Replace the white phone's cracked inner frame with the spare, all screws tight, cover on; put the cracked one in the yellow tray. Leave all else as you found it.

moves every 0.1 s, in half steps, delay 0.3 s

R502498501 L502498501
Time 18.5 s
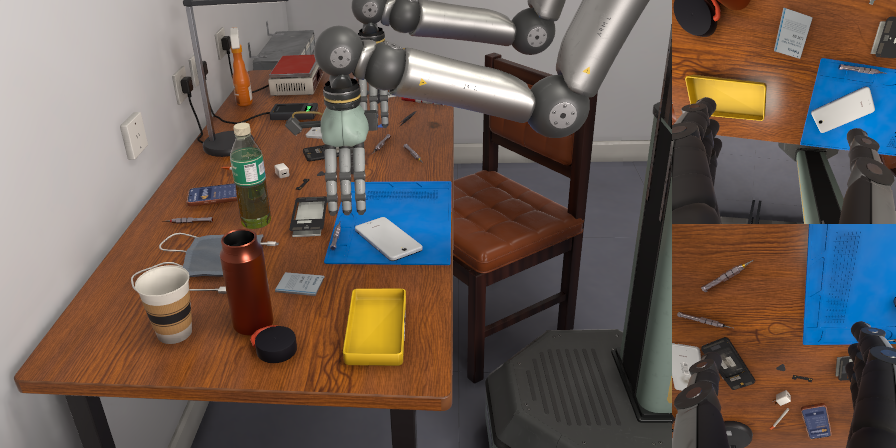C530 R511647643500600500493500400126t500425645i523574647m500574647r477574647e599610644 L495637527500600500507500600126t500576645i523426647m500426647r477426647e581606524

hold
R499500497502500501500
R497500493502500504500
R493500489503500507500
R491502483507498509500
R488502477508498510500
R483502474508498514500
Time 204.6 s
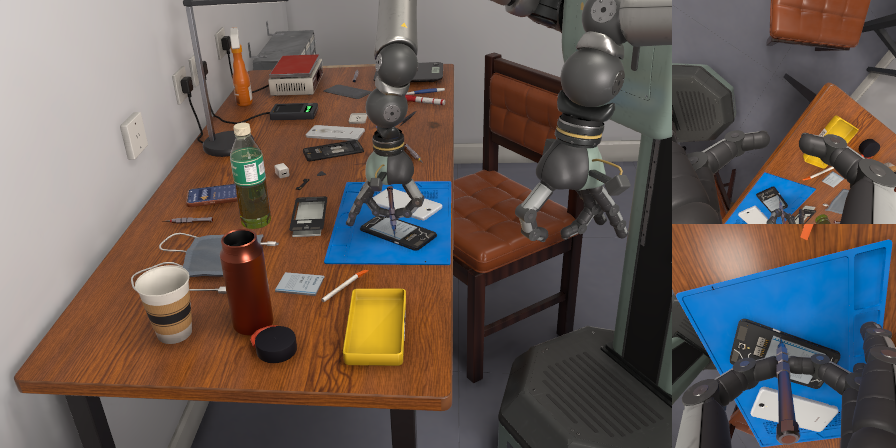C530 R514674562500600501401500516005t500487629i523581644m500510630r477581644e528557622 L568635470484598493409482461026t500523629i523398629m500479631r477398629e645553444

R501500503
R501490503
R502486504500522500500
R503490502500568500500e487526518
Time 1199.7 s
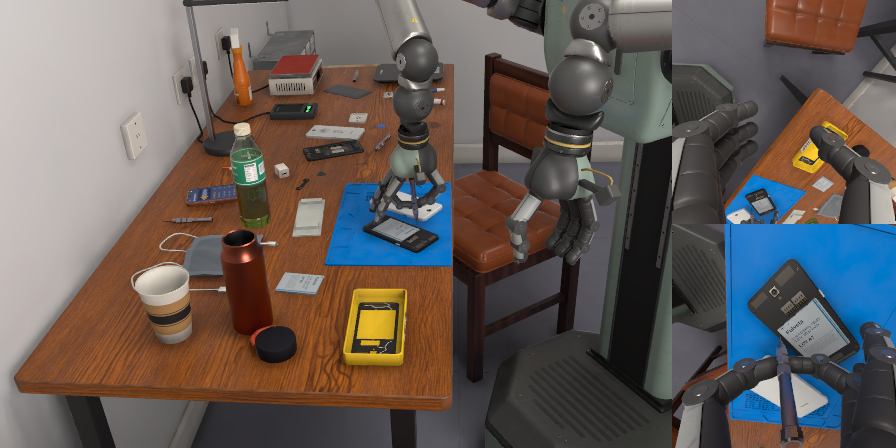C530 R526674572499600507400500493005t500487629i523581644m500510631r477581644e517558626 L563636464484598493411483459053t500536645i523466646m500466646r477466646e641552442

R502502508500620500500
R503502507500620500500
R506502506500618500500e494524529
R506502506500620500500e496522530
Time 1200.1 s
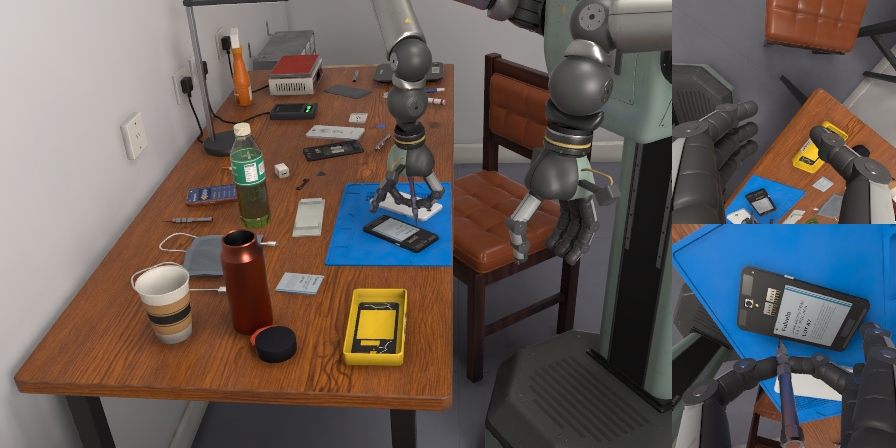C530 R526674573504600505421500562005t500487629i523581644m500510631r477581644e515563631 L563636464484598493411483458053t500536645i523466646m500466646r477466646e641552442

R506502506500620500500e498522531
R507502504500620500500e499524525
R506502501501620498500e498522522
R506502501501620498500
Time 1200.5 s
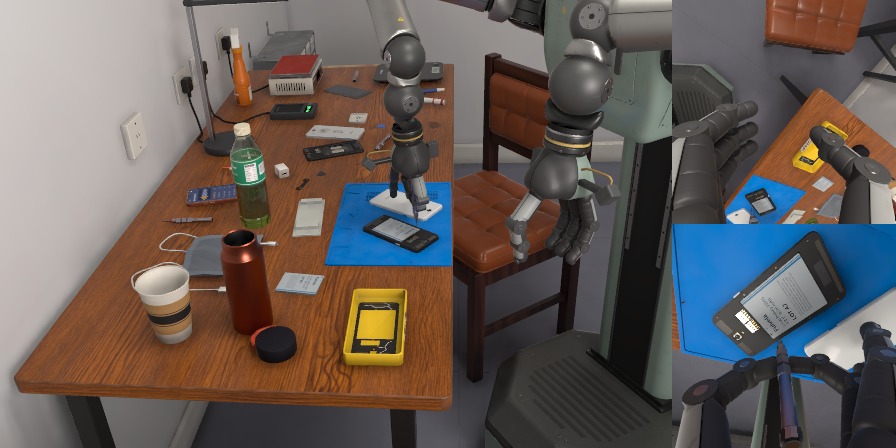C530 R527674573507600499509501600005t500487629i523581644m500510631r477581644e515567639 L563636465484598493411483459053t500536645i523466646m500466646r477466646e641552442

R506502501502620501500
R505502499502618501500
R505502499500620500500e498510503
R503502499500620500500
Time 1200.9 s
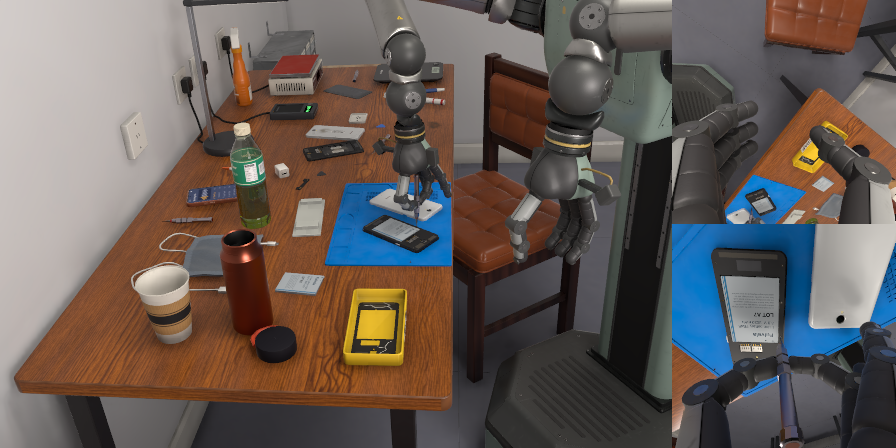C530 R528674573504600494577501564005t500487629i523581644m500510631r477581644e514571643 L563635465484598493411483459053t500536645i523466646m500466646r477466646e641552442

R503502499501620498500
R504502498501622498500e495510481
R501502498500620500500
R501502498500618500500
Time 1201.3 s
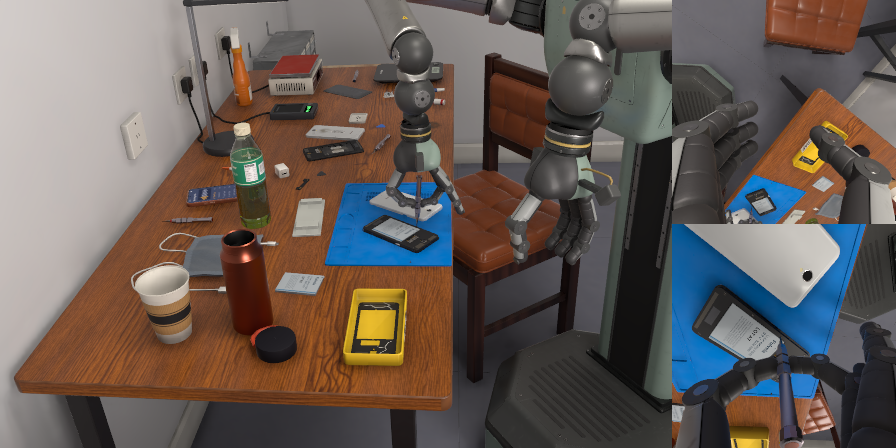C530 R528674572498600492598500480005t500487629i523581644m500510631r477581644e514574643 L563636465484598493411483459053t500536645i523466646m500466646r477466646e641552442

R498502499500620500500e496506472
R498502499501620498500e499484467
R497502501501620498500e501480468
R497502501502620501500
